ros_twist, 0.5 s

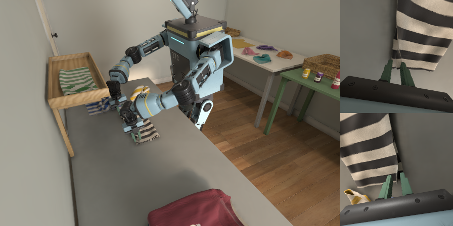R 502 -53 832, -14 0 -99, 99 1 -14, 21. L 495 260 833, -15 0 -99, -99 0 15, 21. Base. Camera 715 1145 1611, -36 -75 -56, -90 44 0

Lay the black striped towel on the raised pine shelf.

right_twist: {linear: {x: 0.032, y: 0.001, z: 0.019}, angular: {x: 0.00, y: -0.15, z: 0.00}}
right_gripper: {position: 0.032}
left_twist: {linear: {x: 0.032, y: 0.001, z: 0.020}, angular: {x: -0.01, y: -0.15, z: 0.00}}
left_gripper: {position: 0.032}
cmd_vel: {linear: {x: 0.000, y: 0.000}, angular: {z: 0.000}}
